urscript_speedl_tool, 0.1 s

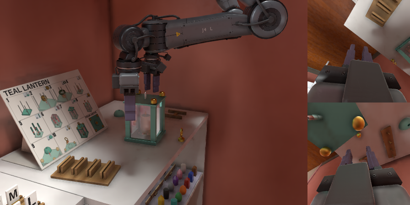R -9 334 1291, 0 100 1, -70 0 71, 42. L -65 278 786, 0 100 0, -6 0 100, 24. Base. Camera 522, 0 30 96, 100 0 0

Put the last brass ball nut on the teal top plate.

speedl(in_tool([0.000, 0.000, 0.250, 0.00, 0.00, 0.00]), a=5) # right
rq_move(141) # right
speedl(in_tool([0.000, 0.000, 0.000, 0.00, 0.00, 0.00]), a=5) # left
rq_move(191) # left
set_base([0.000, 0.000, 0.00])
